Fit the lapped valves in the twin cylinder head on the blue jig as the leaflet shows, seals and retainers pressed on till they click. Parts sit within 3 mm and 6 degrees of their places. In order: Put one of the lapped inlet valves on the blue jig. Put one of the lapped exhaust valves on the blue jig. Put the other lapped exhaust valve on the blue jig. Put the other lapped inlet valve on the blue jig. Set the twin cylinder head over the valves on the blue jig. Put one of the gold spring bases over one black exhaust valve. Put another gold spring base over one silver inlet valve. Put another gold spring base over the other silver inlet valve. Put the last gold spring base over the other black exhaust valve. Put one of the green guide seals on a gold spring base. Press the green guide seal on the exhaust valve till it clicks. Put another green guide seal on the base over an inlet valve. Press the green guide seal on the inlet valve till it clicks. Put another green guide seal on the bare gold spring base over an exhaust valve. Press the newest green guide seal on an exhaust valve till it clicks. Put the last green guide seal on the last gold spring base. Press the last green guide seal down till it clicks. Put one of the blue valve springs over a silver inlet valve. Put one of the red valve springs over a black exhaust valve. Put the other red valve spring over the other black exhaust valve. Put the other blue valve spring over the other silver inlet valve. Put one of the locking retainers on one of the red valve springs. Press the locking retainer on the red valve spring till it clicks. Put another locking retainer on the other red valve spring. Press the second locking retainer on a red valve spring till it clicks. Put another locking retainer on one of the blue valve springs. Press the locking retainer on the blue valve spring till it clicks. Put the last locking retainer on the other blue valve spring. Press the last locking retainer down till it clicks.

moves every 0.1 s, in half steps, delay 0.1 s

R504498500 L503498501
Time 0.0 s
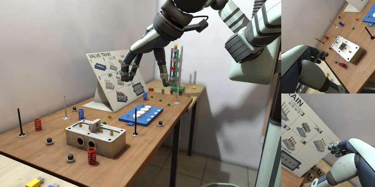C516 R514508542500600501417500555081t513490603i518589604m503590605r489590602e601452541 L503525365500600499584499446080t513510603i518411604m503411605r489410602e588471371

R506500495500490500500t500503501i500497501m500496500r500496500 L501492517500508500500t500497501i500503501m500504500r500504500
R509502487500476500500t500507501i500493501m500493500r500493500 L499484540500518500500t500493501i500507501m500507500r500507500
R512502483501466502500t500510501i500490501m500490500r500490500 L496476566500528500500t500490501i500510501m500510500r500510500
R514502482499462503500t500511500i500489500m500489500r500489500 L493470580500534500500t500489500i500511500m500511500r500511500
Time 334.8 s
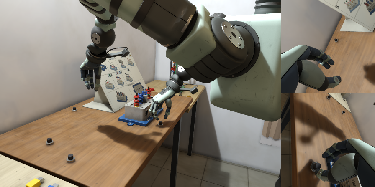C516 R522579439501600500405501470025t513521605i520558605m505559605r491533555e583485486 L457544423500600501568500426025t513480604i520442605m505441605r492466555e471469342

R502516499
R503504496
hold
Rt500501500m500499500
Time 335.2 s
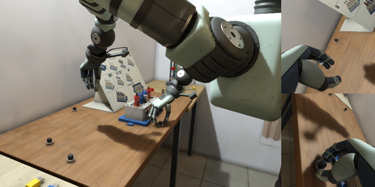C516 R522583439501600501404501471025t513521605i520558605m505559605r491533555e582489486 L457545423500600500568500426025t513480604i520442605m505441605r492466555e471469342

Rt500505500i500496500m500496500
hold
Rt500505500m500496500
Rt500504500i500496500m500496500
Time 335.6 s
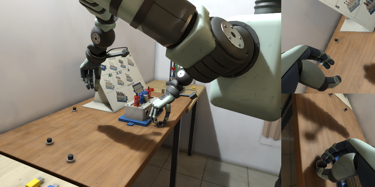C516 R522583439501600500404501471017t513525605i520555605m505555605r491533555e582489486 L457544423500600501568500426025t513480604i520442605m505441605r492466555e471469342

Rm500496500
Rt500501499i500501500m500500501
Rt500504499i499499500m500499500r500501499
Rt500505499m500499499r500500498
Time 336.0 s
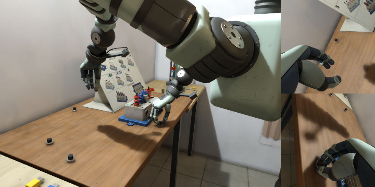C516 R522583439501600500404501471013t513528604i520553605m505553605r491533555e582489486 L457544423500600501568500426025t513480604i520442605m505441605r492466555e471469342

Rm500498499
Rr500500498
Rr500500498
Rr500501498
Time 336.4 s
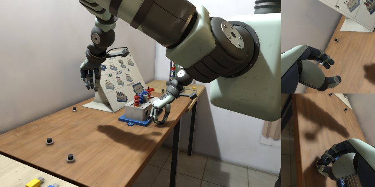C516 R522583439501600500404501471010t513530604i519553605m505552605r491534553e582489486 L457544423500600501568500426025t513480604i520442605m505441605r492466555e471469342

R503496501i500498499
R503478501500502500500
R500456504500508500500
R495434522500518500500
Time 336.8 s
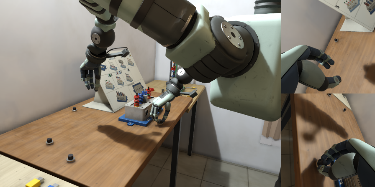C516 R521578439501600500404501473010t513530604i520552605m505552605r491534551e583485486 L457545424500600500568500426025t513480604i520442605m505441605r492466555e471469342

R490420544500528500500
R484418565500534500500e541446494
R479426578500534500500
R477434588500532500500
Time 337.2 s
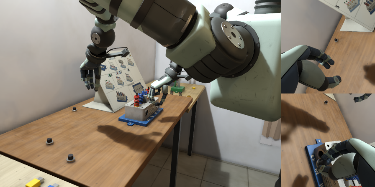C516 R518562452501600500400501495010t513529604i520552605m505552605r491534551e591473484 L457544423500600501568500426025t513480604i520442605m505441605r492466555e471469342

R477440592500532500500
R476448595501534502500
R476456591501534502500
R480474576500532500500
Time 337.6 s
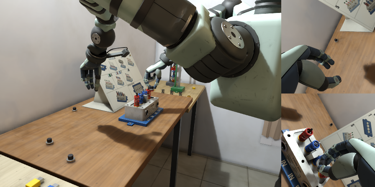C516 R512551472500600500402500520010t513530604i520552605m505552605r491534551e596468483 L457544423500600500568500426025t513480604i520442605m505441605r492466555e471469342

R487494557502526499500
R492502530503516501500
hold
hold
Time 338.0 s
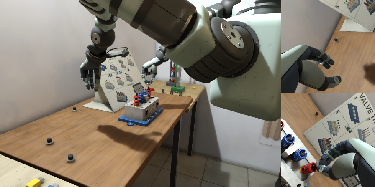C516 R510550480500600501405500533010t513530604i520552605m505552605r491534551e594468482 L457545424500600500568500426025t513480604i520442605m505441605r492466555e471469342

hold
hold
R504502498
R504506498500498500500
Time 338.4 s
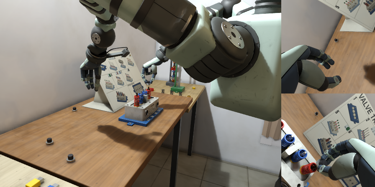C516 R510551480500600501405500532010t513530604i520552605m505552605r491534551e594468482 L457544423500600501568500426025t513480604i520442605m505441605r492466555e471469342

R504510500
R504514500
R504520498
R504522498499500498500
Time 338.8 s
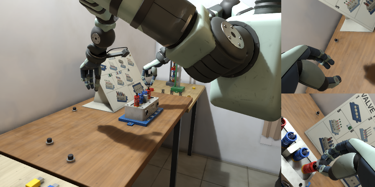C516 R510553480500600501405500532010t513529604i520552605m505552605r491534551e594469483 L457544423500600501568500426025t513480604i520442605m505441605r492466555e471469342

R502514499
R502504499
hold
hold
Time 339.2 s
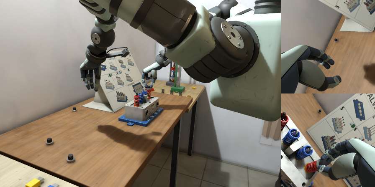C516 R510556479501600500405501532010t513529604i520552605m505552605r491534551e593471483 L457545423500600500568500426025t513480604i520442605m505441605r492466555e471469342

Rt500502499i500500501m500499500
Rt500499500i500499500m500499500
R500498500i500501500m500501500
R498498501i500500499
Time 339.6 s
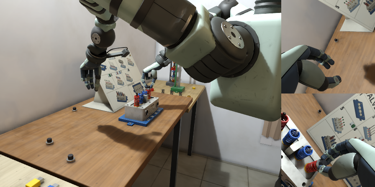C516 R510556479501600500405501532011t513529604i520552605m505552605r491534551e593470483 L457544423500600501568500426025t513480604i520442605m505441605r492466555e471469342

R501498497
R504498494e501508506
R507498497t500501500m500499500e503508507
R508500503t500499500i500502500m500501500e504504505
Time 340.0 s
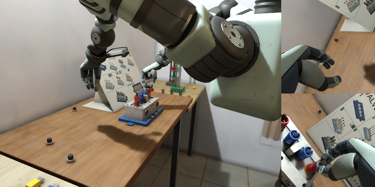C516 R510556479501600500405501532012t513528604i520553604m505553605r491534551e593471484 L457544423500600501568500426025t513480604i520442605m505441605r492466555e471469342

R504498505
R502496504
R500486500t500498500r500500502
R503478496t500497500i500500501r500499503
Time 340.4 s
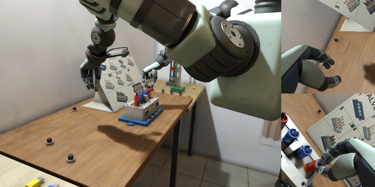C516 R510555480501600500405501532014t513527604i520554604m505554605r491534551e593471484 L457545423500600500568500426025t513480604i520442605m505441605r492466555e470469342

R512482492
R520494491r500500502
R517500494
R513504499r500500501
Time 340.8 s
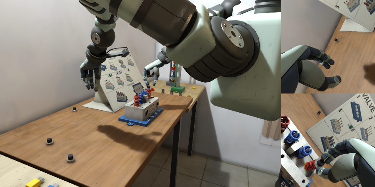C516 R513553478501600500405501532017t513524604i520554605m505554605r491534554e595469483 L457544423500600501568500426025t513480604i520442605m505441605r492466555e471469342

R506508499
R504510498
R505512497
R508516498
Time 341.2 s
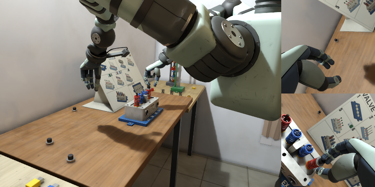C516 R513554478500600501405500532016t513524604i519553605m505553605r491534555e596470484 L458544423500600501568500426025t513480604i520442605m505441605r492466555e470469342

R511520499
R513526499i501502501m500501501
R513528499m500502501
R513530499
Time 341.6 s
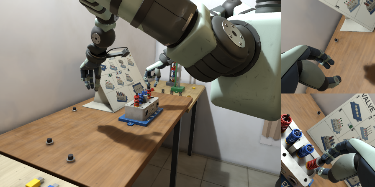C516 R513554478498600501405498532016t513524604i520553605m505554605r491534555e596470484 L458544423500600501568500426025t513480604i520442605m505441605r492466555e470469342

R514530498
Rm500502502
Ri501502501
R513530499m500502502
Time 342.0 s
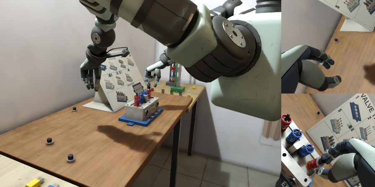C516 R513554478497600501405497532017t513524604i520554605m505554605r491534555e597470485 L458544423500600501568500426025t513480604i520442605m505441605r492466555e470469342

R513528499i501503501
R507512501
R501496502m500503502
R489492505
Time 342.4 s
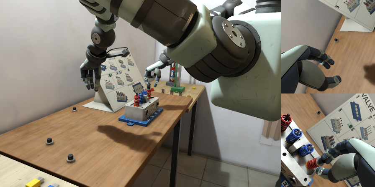C516 R513554478500600501405500532018t513524604i520555605m506555606r491534555e596469484 L457545423500600500568500426025t513480604i520442605m505441605r492466555e470469342

R483496506
R486510502i500499500m500499499
R494520501i499498500m500498499
R500516500
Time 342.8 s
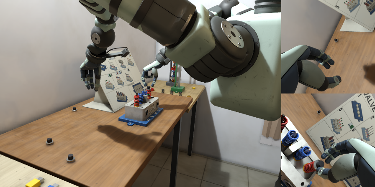C516 R510555479501600500405501532019t513524604i521556606m505556606r491534555e593470483 L457544423500600501568500426025t513480604i520442605m505441605r492466555e471469342

hold
hold
Rt500501500i500497499m500497499
Rt500504500i500495499m500495499
Ri500495500m500495500
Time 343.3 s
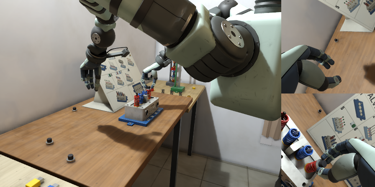C516 R510556479501600500405501532017t513524604i520554606m505554605r491534555e592471484 L457544423500600501568500426025t513480604i520442605m505441605r492466555e471469342

Rt500504500
Rt500501500i500501500m500501500
Ri500501499m500501499r500500499
hold
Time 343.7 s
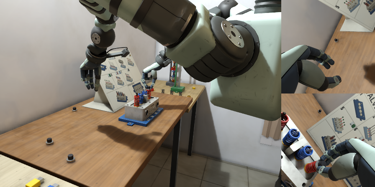C516 R510556479501600500405501532011t513527605i520551606m505551605r491534555e592471484 L457544423500600501568500426025t513480604i520442605m505441605r492466555e471469342

R504496498t500503500i500498500m500497500r500500498
R504488498t500503499
R502474499
R502466499
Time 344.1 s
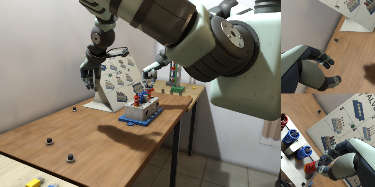C516 R510555479501600500405501532010t513528605i520551606m506550606r491534553e593470483 L457544423500600500568500426025t513480604i520442605m505441605r492466555e471469342

R504476498i500498499
Rt499500501i500499500m500501500r500500502
R503500501m500501500
Rr500500502
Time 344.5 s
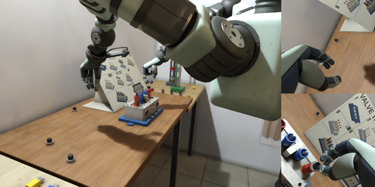C516 R510551479501600500405501532006t513530604i520549605m505549605r491534554e594468482 L457544423500600501568500426025t513480604i520442605m505441605r492466555e471469342

R503496501t500498500i500502500m500502500
R511484504t500496500i500505500m500504500
R520472515 L502500495
R542476533i500503500e551502514 L501512478500502500500
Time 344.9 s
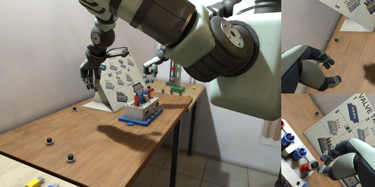C516 R511549480501600500405501532011t512527605i520551605m505552605r491534555e595467482 L457545423500600500568500426025t513480604i520442605m505441605r492466555e471469342

R562488553 L498524457498504501500
R571498562 L494538436498504501500
R574504563 L491548420500506500500
R573508561 L489554410500506500500
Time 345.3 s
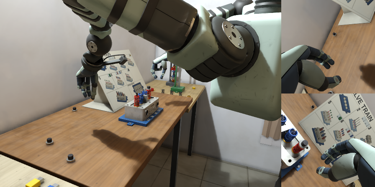C516 R524547492501600500405501532015t512526605i520553605m506553605r491534555e609468485 L456551413500600499566500425025t513480604i520442605m505441605r492466555e469475333

R567508557 L489554410500506500500
R555508547 L490554412500506500500
R541506536500500500500 L491554414501508502500e547658407
R522504518 L491554414499508503500e565664427
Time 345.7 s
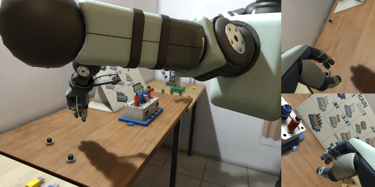C516 R537549503501600500405501532015t512526605i520553605m506553605r491534555e623472487 L453563394500600500562500421025t513480604i520442605m505441605r492466555e472498311

L489554410496504502500e577634442
R502498499 L491544429500504500500e568594466
L494534445498504501500e553556475
L498516472e526528490
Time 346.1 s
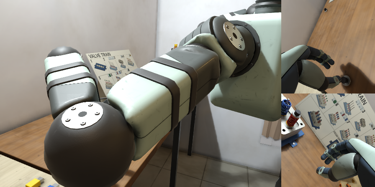C516 R538549504501600500405501532015t512526605i520553605m506553605r491534555e626474487 L451573377500600499559499419025t513480604i520442605m505441605r492466555e488528298

hold
L502498499
hold
L502502499
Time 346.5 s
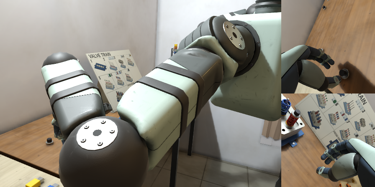C516 R538549505501600500405501532015t512526605i520553605m506553605r491534555e625473487 L451575375499600498558499419025t513480604i520442605m505441605r492466555e491532296

L503518501502500499500
L503534501
L502536499
L502530499
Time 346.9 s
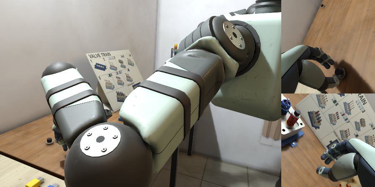C516 R538549504501600500405501532015t512526605i520553605m506553605r491534555e625473487 L451581375500600499558499419025t513480604i520442605m505441605r492466555e493534296

L503516501
L503504501
hold
Lt500499500i500501500m500501500
Lt500496500i500505500m500504500
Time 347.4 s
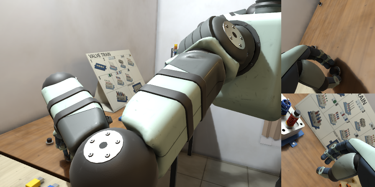C516 R538549504501600500405501532015t512526605i520553605m506553605r491534555e625473487 L451583375500600499558499419025t513480604i520442605m505441605r492466555e494535296

hold
Lt500496500i500505500m500504500
Lt500497500i500504500m500504500
Lt500497500m500504500
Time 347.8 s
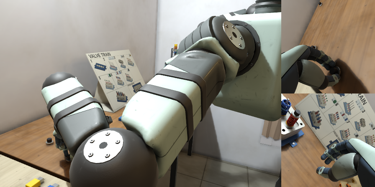C516 R538549504501600500405501532015t512526605i520553605m506553605r491534555e625473487 L451583375500600499558499419016t513475604i520448605m505446605r492466555e494535296

Lt500497500
Li500502500m500501500
Lt500497499i500502499m500501499r500500498
Lt500497499i500503499
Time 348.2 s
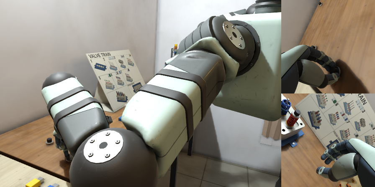C516 R538549504501600500405501532015t512526605i520553605m506553605r491534555e625473487 L451583375500600499558499419011t513473604i520450605m505448605r492466555e494535296

Lr500500497
Lm500501500
Lr500500498
hold
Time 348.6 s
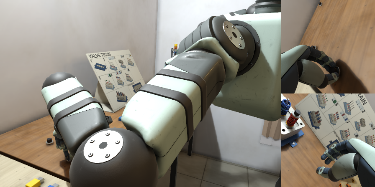C516 R538549504501600500405501532015t512526605i520553605m506553605r491534555e625473487 L451583375500600499558499419010t513472604i520451605m505449604r492466552e494535296

Lr500499499
L502496499
L502480504500498500500
L504462514500496500500
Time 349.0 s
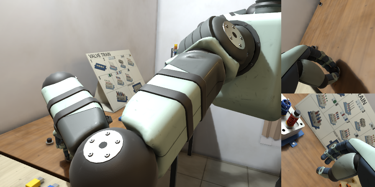C516 R538549504501600500405501532015t512526605i520553605m506553605r491534555e625473487 L451582375500600499558499419010t513472604i520451605m505449605r492465551e494535296

L506452546500494500500
L506450574500490500500
L506458579500490500500
L507468572500490500500
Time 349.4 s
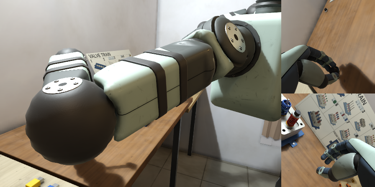C516 R538549504501600500405501532015t512526605i520553605m506553605r491534555e625473487 L451573387500600499563500422010t513472604i520451605m505449605r492465551e482522301

L507472567502490499500
L511470576502490499500e456354618
L516468592500490500500e467384637
L525466601500490500500
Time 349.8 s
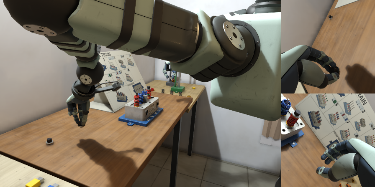C516 R538549504501600500405501532015t512526605i520553605m506553605r491534555e625473487 L453567403500600499568500427010t513472604i520451605m505449605r492465551e469489319

L533464599502488499500
L544462594502486499500
L556462586501486502500
L568462579501488502500
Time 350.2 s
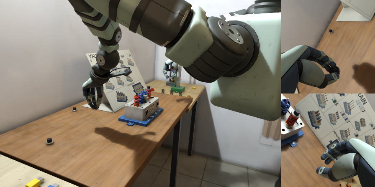C516 R538549505501600500405501532015t512526605i520553605m506553605r491534555e626473487 L460560424500600500574500433010t513472604i520451605m505449605r492465551e469471350

L575462571500488500500
L581464564500488500500e556466600
L585466559501486502500e561472593
L590472555503486501500
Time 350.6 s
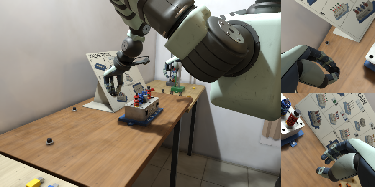C516 R538549505501600500405501532015t512526605i520553605m506553605r491534555e626473487 L479551441499600500581501441010t513472604i520451605m505449605r492465551e483460378

L589476553502486499500
L573490543500488500500t501498500m500502500
L554506530500490500500m500502499
L527510516
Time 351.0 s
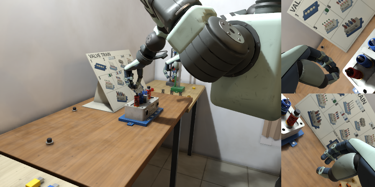C516 R539549505501600500405501532015t512526605i520553605m506553605r491534555e626473487 L495549451499600501586501448009t513473604i520451605m505449605r492465551e497458393

L508504503
L498500496t500497499
hold
hold
